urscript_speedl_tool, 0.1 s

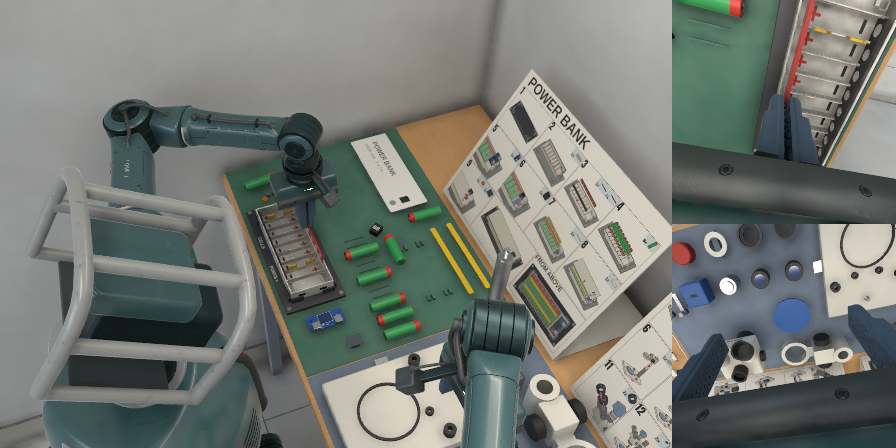R 154 855 415, 0 100 0, -36 0 93, 110. L -65 1060 924, 0 100 0, -93 0 -36, 3. Base. Camera 1125, -1 76 65, 100 1 0

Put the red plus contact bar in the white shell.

speedl(in_tool([0.000, 0.000, 0.000, 0.00, 0.00, 0.00]), a=5) # right
rq_move(0) # right
speedl(in_tool([0.000, -0.001, 0.033, 0.00, 0.00, 0.00]), a=5) # left
rq_move(255) # left
set_base([0.000, 0.000, 0.00])
